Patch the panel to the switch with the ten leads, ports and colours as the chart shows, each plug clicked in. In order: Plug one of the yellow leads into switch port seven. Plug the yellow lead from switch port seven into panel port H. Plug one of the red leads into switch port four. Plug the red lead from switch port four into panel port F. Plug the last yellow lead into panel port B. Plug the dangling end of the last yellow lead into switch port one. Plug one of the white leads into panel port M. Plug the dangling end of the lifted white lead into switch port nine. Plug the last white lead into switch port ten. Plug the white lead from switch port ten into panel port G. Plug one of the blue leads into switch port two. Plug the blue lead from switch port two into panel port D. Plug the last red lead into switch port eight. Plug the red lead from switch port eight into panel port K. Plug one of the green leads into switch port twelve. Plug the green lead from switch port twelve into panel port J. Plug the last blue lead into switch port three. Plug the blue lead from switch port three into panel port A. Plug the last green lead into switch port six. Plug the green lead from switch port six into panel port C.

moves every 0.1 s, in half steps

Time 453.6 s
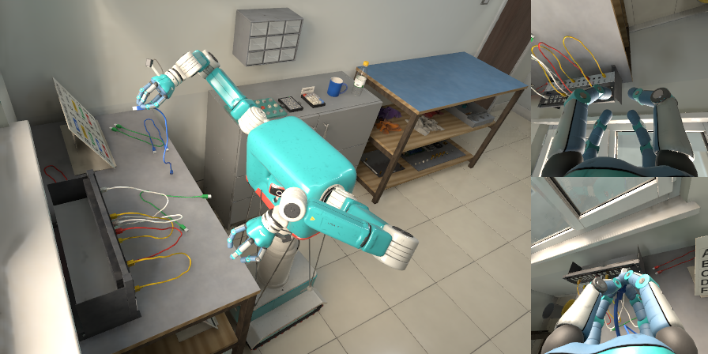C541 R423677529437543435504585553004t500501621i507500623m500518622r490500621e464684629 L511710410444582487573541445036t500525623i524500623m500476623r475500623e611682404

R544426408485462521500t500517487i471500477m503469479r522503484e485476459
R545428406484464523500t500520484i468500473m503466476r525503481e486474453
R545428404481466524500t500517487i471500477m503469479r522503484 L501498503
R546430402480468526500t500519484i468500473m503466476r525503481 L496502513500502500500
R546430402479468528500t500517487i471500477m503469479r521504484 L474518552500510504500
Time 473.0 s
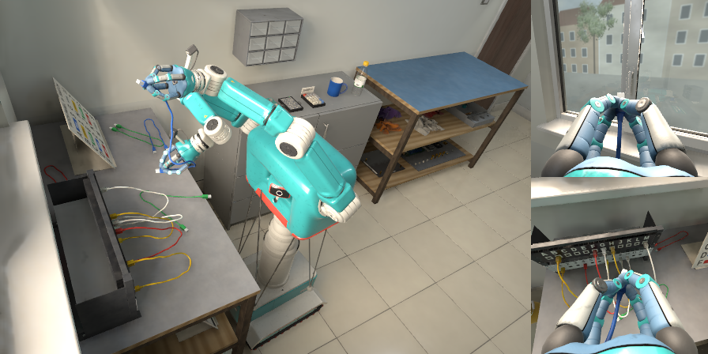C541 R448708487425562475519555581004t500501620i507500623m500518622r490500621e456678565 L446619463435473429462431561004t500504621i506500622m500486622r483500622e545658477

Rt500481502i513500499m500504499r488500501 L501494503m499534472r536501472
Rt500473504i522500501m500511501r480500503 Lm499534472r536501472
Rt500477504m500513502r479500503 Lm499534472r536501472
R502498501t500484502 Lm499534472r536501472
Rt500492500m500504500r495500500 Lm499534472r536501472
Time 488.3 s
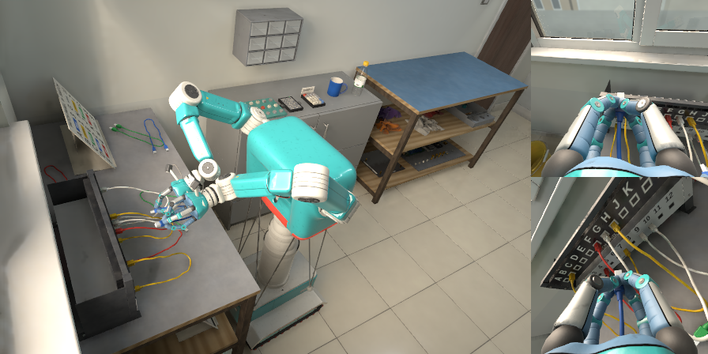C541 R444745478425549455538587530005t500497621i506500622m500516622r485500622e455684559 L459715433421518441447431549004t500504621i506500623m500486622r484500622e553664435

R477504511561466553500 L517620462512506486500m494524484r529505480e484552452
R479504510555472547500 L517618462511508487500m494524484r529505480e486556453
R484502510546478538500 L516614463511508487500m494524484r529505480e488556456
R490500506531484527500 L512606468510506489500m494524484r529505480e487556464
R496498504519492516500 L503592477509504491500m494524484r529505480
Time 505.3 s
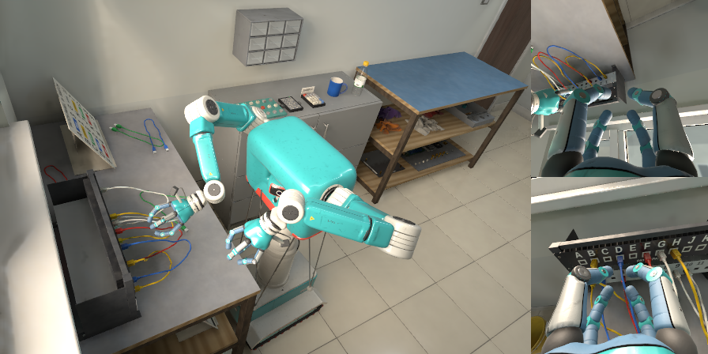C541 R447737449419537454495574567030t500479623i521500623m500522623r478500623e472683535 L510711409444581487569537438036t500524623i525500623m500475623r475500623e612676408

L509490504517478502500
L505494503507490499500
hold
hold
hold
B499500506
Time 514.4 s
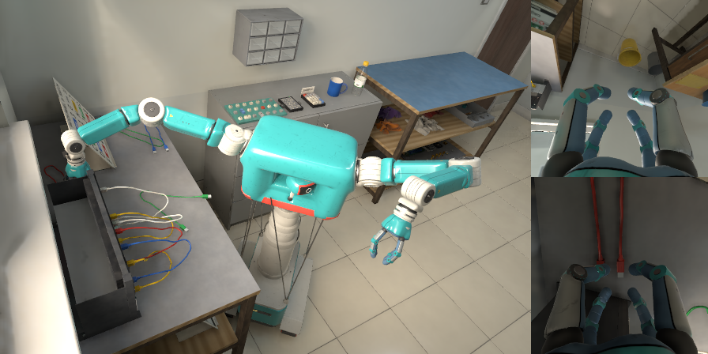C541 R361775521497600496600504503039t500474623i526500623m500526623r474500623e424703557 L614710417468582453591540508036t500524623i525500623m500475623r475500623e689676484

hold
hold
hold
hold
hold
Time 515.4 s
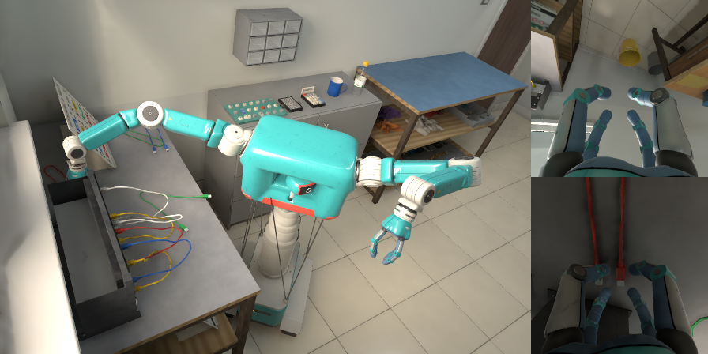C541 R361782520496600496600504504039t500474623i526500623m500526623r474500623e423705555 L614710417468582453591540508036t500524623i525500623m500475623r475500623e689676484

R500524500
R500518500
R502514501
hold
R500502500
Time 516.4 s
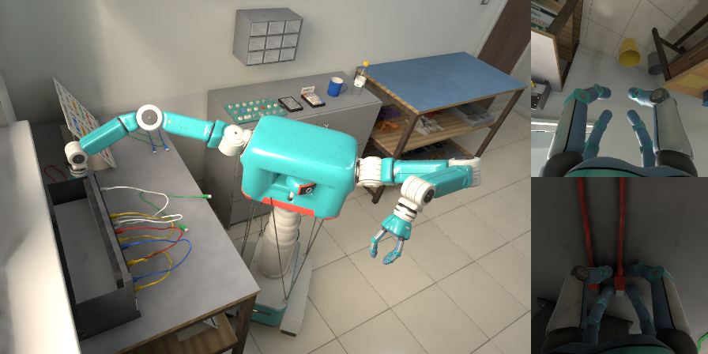C541 R361787520496600496600504505031t500478623i523500623m500523623r479500623e423707554 L614710417468582453591540508036t500524623i525500623m500475623r475500623e689676484

Rt500504500i496500500r505500500
Rt500504501i496500501m500496501r505500500
Rt500504501i496500501m500496501r505500500
Rt500505500i496500501r506500500
R500502500t500502499i498500499m500498499r503500499
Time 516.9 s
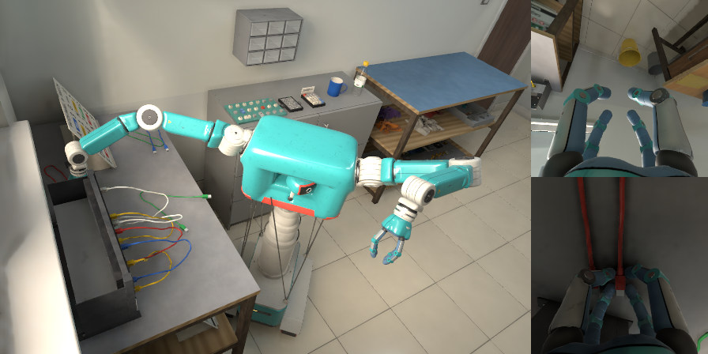C541 R361787520496600496600504505022t500484624i519500624m500519624r484500624e423707554 L614710417468582453591540508036t500524623i525500623m500475623r475500623e689676484

Rt500512493i483500491m500483491r517500490
Rt500521486i470500479m500470479r530500478
Rt500527481i463500471m500463471r536500469
Rt500525482r534500471
Rt500524483i465500473m500465473
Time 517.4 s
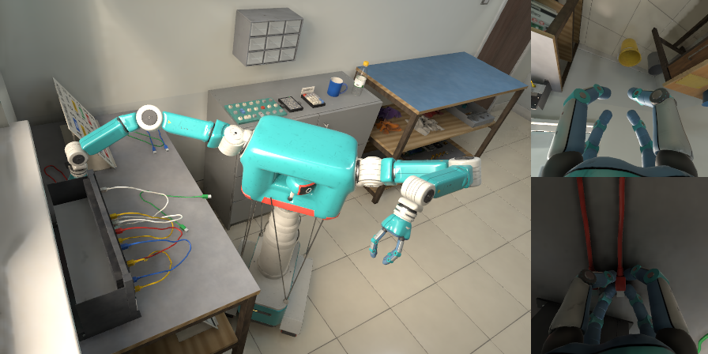C541 R361788520496600496600504505017t500487622i516500622m500517622r487500622e423707554 L614710417468582453591540508036t500524623i525500623m500475623r475500623e689676484

hold
hold
hold
hold
hold
hold
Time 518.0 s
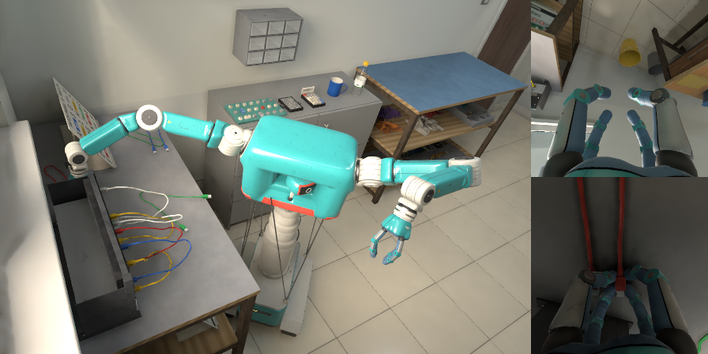C541 R361788520496600496600504505017t500487622i516500622m500517622r487500622e423707554 L614710417468582453591540508036t500524623i525500623m500475623r475500623e689676484

hold
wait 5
R500490500
R500480500
R501464503
R501452503
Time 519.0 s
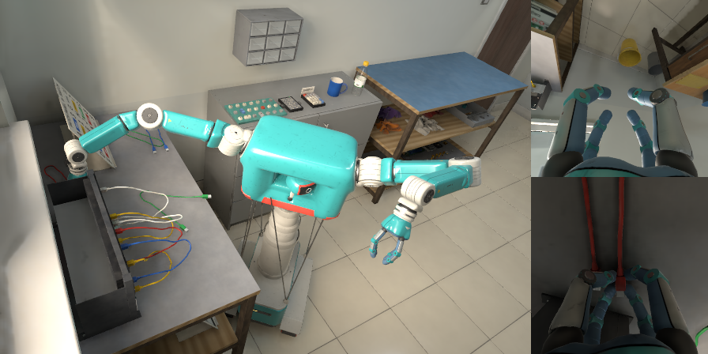C541 R361784520496600496600504505017t500487622i516500622m500517622r487500622e423706555 L614710417468582453591540508036t500524623i525500623m500475623r475500623e689676484

R501454503i465501472m501465473r534501471
R500464500
R499480502
Ri465501472m501465473r534501471
Ri465501472m501465473r534501471
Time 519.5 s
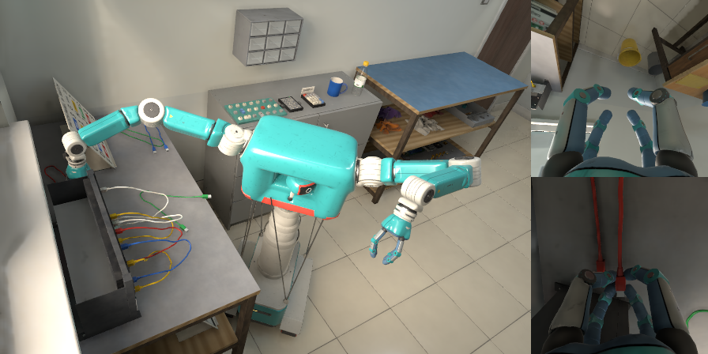C541 R361777520496600496600504505017t500487622i516500622m500517622r487500622e424704557 L614710417468582453591540508036t500524623i525500623m500475623r475500623e689676484

Ri465501472m501465473r534501471
Ri465501472m501465473r534501471
Ri465502472m501465473r534501471
Rt500523484i465502472m501465473r534502471
R502496501i465502472m501465473r534502471
Ri465502472m501465473r534502471
Ri465502472m501465473r534502471
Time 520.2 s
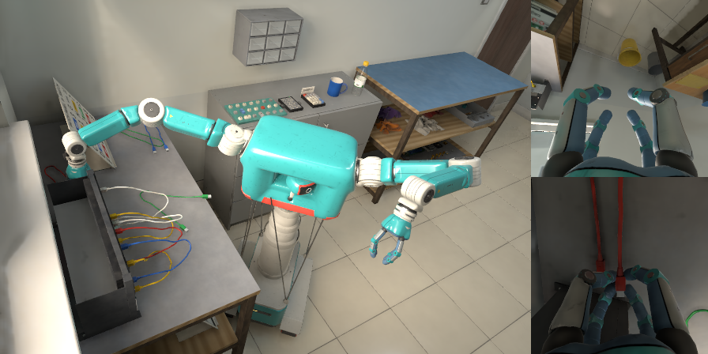C541 R361777520496600496600504505017t500487622i516500622m500517622r487500622e424704558 L614710417468582453591540508036t500524623i525500623m500475623r475500623e689676484

Ri465502472m501465473r534502471
R504486504i465502472m501465473r534502471
R512470508i465502472m501465473r534502471
R517454511i465502472m501465473r534502471
R522446513i465502472m501465473r534502471
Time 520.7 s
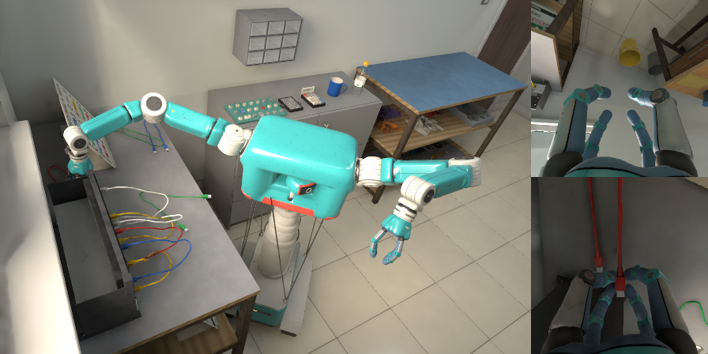C541 R364770522496600495600504505017t500487622i516500622m500517622r487500622e425702562 L614710417468582453591540508036t500524623i525500623m500475623r475500623e689676484

R526446515500502500500i465502472m501465473r534502471
R527446518500504500500i465502472m501465473r534502471
R531450522497510501500i465502472m501465473r534502471
R539458526496518504500i465502472m501465473r534502471
R547464530495526506500i465502472m501465473r534502471
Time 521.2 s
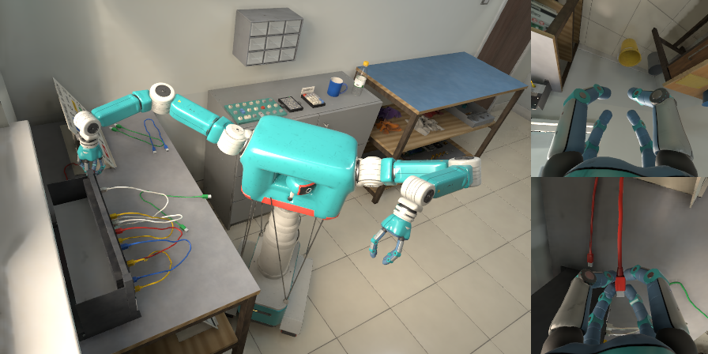C541 R373757528493600494600507494017t500487622i516500622m500517622r487500622e429700578 L614710417468582453591540508036t500524623i525500623m500475623r475500623e689676484

R553470533494532508500i465502472m502465473r534502471
R555474534494536508500i465502472m502465473r534502471
R555478534492538507500i465502472m502465473r534502471
R542482528493530505500i465502472m502465473r534502471
R527488518494520504500i465502472m502465473r534502471
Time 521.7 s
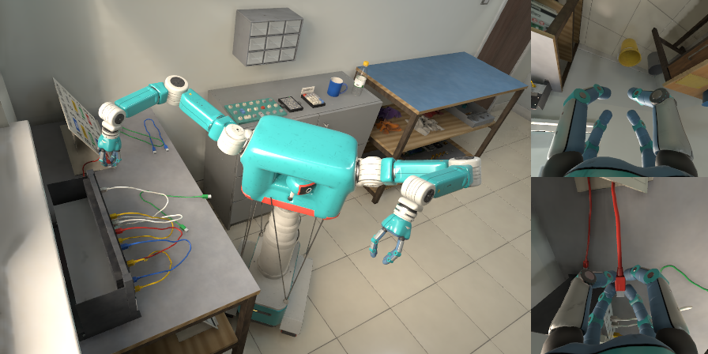C541 R385751536483598491593512464017t500487622i516500622m500517622r487500622e439700597 L614710417468582453591540508036t500524623i525500623m500475623r475500623e689676484

R513494509i465502471m502465472r534502471
Ri465502471m502465472r534502471
Ri465502471m502465473r534502471
Ri465502471m502465473r534502471
Ri465502471m502465472r534503471
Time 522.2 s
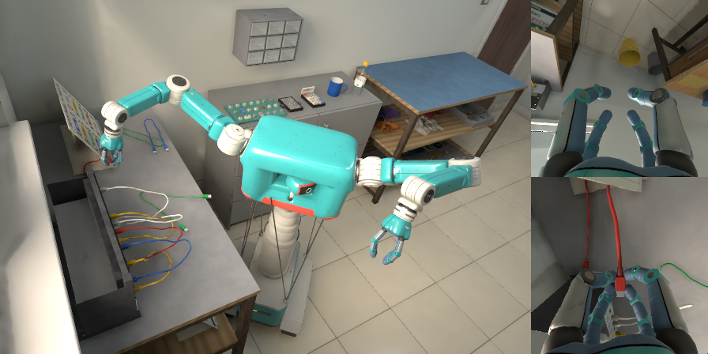C541 R386751536483598490592512462017t500487622i516500622m500517622r487500622e440700599 L614710417468582453591540508036t500524623i525500623m500475623r475500623e689676484

Ri465503471m502465472r534503471
R501498498i464503471m502465473r534503471
Ri464503471m502465473r534503471 B500500499
R501498498i464503471m502465472r534503471 L497498501 B500500498
Ri464503471m502465472r534503471 L496498500 B500500496
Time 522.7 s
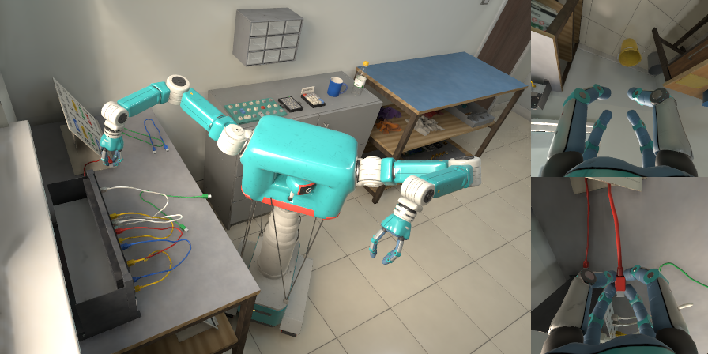C541 R387751536483598490592512462017t500487622i516500622m500517622r487500622e440700599 L614710417468582453591540508036t500524623i525500623m500475623r475500623e689676484

R499498497i464503471m502465473r534503472 L494496499500502500500 B500500494
R499498497i464503471m502465473r534503472 L494496499 B500500493
R502496496500498500500i464503471m502465473r534503472 L495496502 B501500492
R502496492t501522485i464503471m502465473r534503472 L495496502 B501499491
R500498487500498500500i464503471m502465473r534503472 L494498499500502500500 B500499490
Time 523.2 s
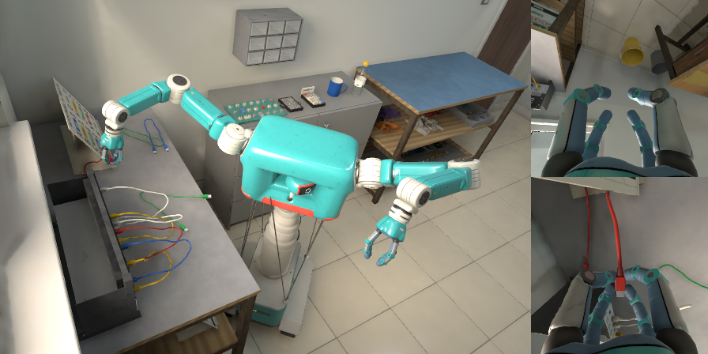C541 R386751538483598491591512461017t500487622i516500622m500517622r487500622e441700600 L609710415466582454591540505036t500524623i525500623m500475623r475500623e687676481

R501498485500498500500i464503471m502465473r534503472 B500499489
R502498483500496500500i464503471m502465473r534503472 L496496503 B501498489
R500498478500496500500i464503471m502465473r534503472 L496496500 B501498488
R500498473500496500500i464503471m502465473r534503472 L496498500 B500497487
R502496474500496500500i464503471m502465473r534503472 L496496504 B500497486
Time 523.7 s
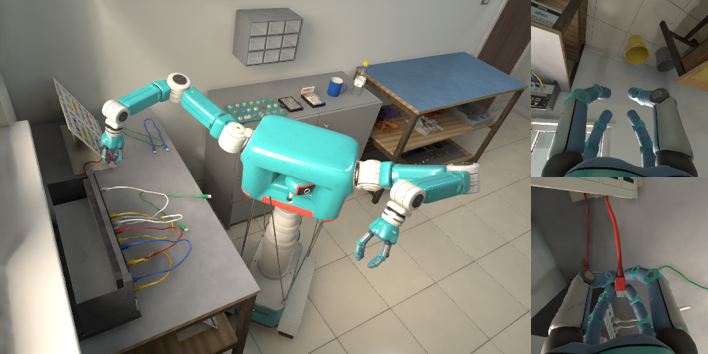C541 R386751539483598491591512460017t500487622i516500622m500517622r487500622e441699601 L602710413464582456592540501036t500524623i525500623m500475623r475500623e683675475

R502496474499494502500i464503471m502465473r534503472 L494496504500502500500 B501496485
R501498471499494502500i464503471m502465473r534503472 L493498501 B501496484
R501498467500494500500i464503471m502465473r534503472 L494500499 B501495484
R502496465500494500500t501522485i464503470m502465472r534503471 L496498503 B501495483
R501498462500494500500t501522485i464503470m502465472r534503471 L496496503 B501494483
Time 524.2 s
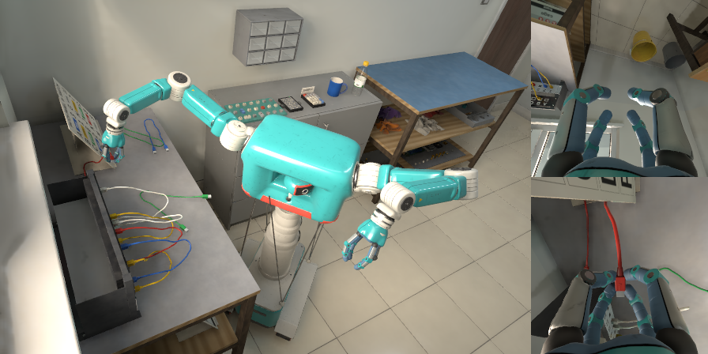C541 R386751541483598491591512459017t500487622i516500622m500517622r487500622e441699603 L592710410461582459591540494036t500524623i525500623m500475623r475500623e678674466

R501498458500494500500t501522485i464503470m502465472r534503471 L496496503 B500493482
R501498458498494499500t501522485i464503470m502465473r534503471 L496498503 B500493482
R503496459498492499500t501522485i464503470m502465473r534503471 L496498504 B500492480
R502498461500492500500t501522485i464503470m502465473r534503472 L492498503500502500500 B500491480
R503498454500492500500t501522485i464503470m502465472r534503471 L493498501 B500491479
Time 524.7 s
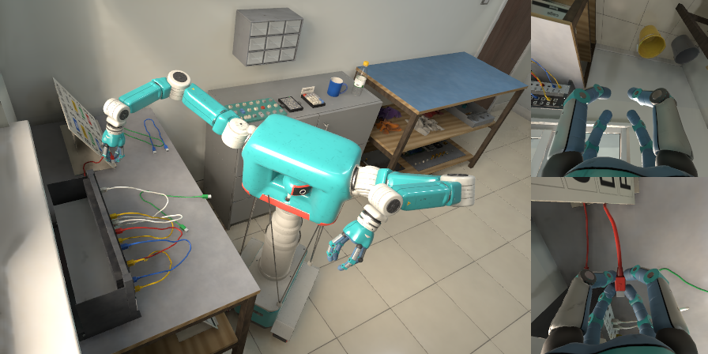C541 R386751542483598491590512459017t500487622i516500622m500517622r487500622e440698604 L580710409458582462591540487036t500524623i525500623m500475623r475500623e671674458

R501498453500492500500t501522485i464503470m502465472r534503471 L495496502 B500490478
R502498452500492500500t501522485i464503470m502465473r534503472 L496496503 B500489478
R501498449499492502500t501522485i464503470m502465473r534503471 L496498503 B500488478
R503496445499490502500i464503470m502465473r534503472 L498498504 B500488478
R503496445500490500500i464503470m502465473r534503472 L498498504 B500487478
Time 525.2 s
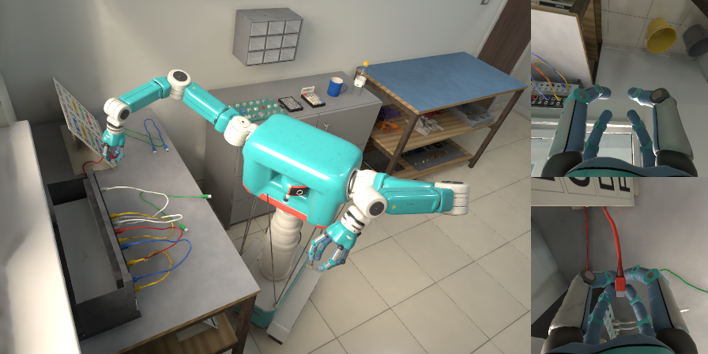C541 R386751543483598491590512458017t500487622i516500622m500517622r487500622e440698605 L567710408455582466589540479036t500524623i525500623m500475623r475500623e662673448

R501498445500490500500i464503470m502465473r534503472 L496496504 B500486477
R501498445500490500500t501522486i464503470m502465473r534503472 B499485477
R502496447500492500500t501522486i464503470m502465473r534503472 L496498503499502502500 B499484477
R504496446500492500500t501522486i464503470m502465473r534503472 L496496504 B499483475
R502498447499490502500i464503470m502465473r534503472 L493496505 B499482476
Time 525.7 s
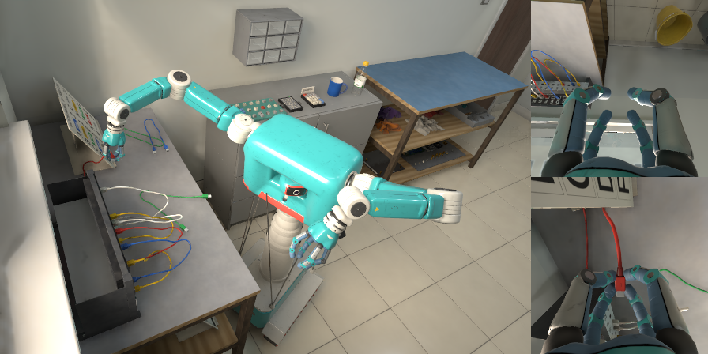C541 R386751543483598491590512458017t500487622i516500622m500517622r487500622e440698605 L554710408451582471586541470036t500524623i525500623m500475623r475500623e652673438

R500498442500490500500i464503470m502465473r534503472 B499481476
R501496445500490500500i464503470m502465473r534503472 L498498504 B499480476
R503496441500490500500i464503470m502465473r534503472e485494454 L498498504 B499479477
R503496441499490502500i464503470m502465473r534503472 B499478476
R501496440499490502500i464503470m502465473r534503472 L500496504 B498477477
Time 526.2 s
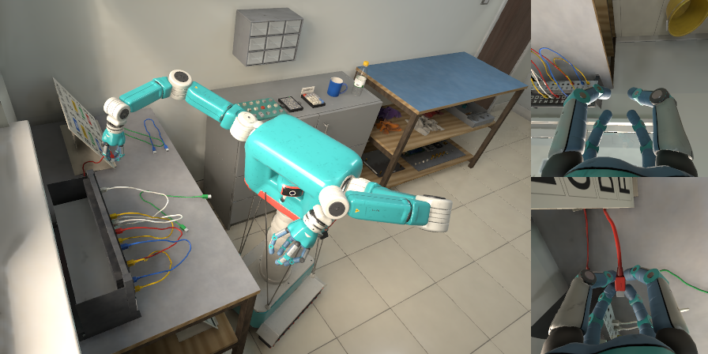C541 R386751543482598491590512458017t500487622i516500622m500517622r487500622e441698605 L539710409448582476583541462036t500524623i525500623m500475623r475500623e640673429

R500500442500490500500i464503470m502465473r534503472 L500496504 B498476478
R505498445500490500500i464503470m502465473r534504472 L499496506 B498475474
R502496452500492500500t501522486i464503470m502465473r534504472 L492498507 B498474476
R501498445500490500500t501522486i464503470m502465473r534504472 L496498504 B498473477
R502496443500490500500t501522486i464503470m502465473r534504472 B498472477
